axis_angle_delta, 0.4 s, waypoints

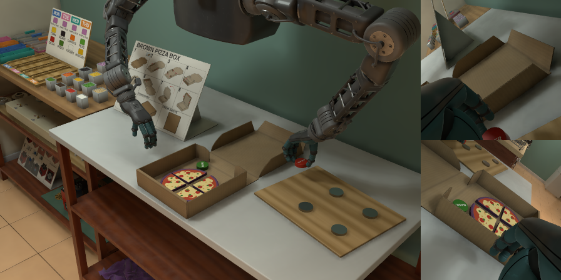R 211 -161 948, 0 1 -100, 2 100 1, 88, tips 15 -5 125, 21 98 125, 4 98 125, -12 99 121. L -66 302 938, -2 -1 -100, 8 100 -1, 44, tips 16 -23 124, 21 -91 128, 4 -72 126, -12 -80 122. Base. Camera 1133 1084 1793, -62 -62 -49, -71 71 0

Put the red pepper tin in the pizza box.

right position: 0.0 0.0 0.0; gripper: 8.8; thumb: 0.0 0.0 0.0; index: 0.0 0.0 0.0; middle: 0.0 0.0 0.0; ring: 0.0 0.0 0.0
left position: 10.9 -10.5 1.4; rotation: -0.07 -0.06 -1.00 14.8; gripper: 2.9; thumb: -0.1 -1.1 -0.2; index: 0.0 0.0 0.0; middle: 0.1 1.2 -0.4; ring: 0.0 0.0 0.0
base: 0.0 0.0 0.0
